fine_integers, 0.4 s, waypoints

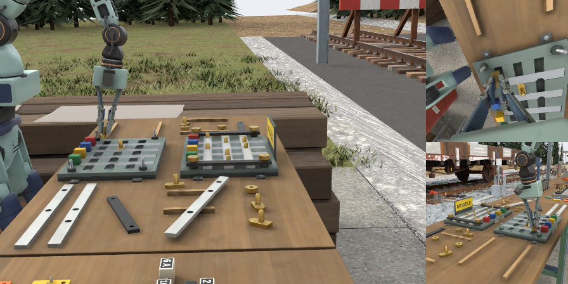R 357 -78 73, -16 -12 -98, 99 -2 -15, 11. Base. Camera 676 -1828 439, 1 97 -24, 100 -1 -2
35661,-7847,7323,-22030,-21798,3002,1067,0,0,0

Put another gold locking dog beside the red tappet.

36286,-7716,7050,-22038,-21785,3004,0,41,-17,0
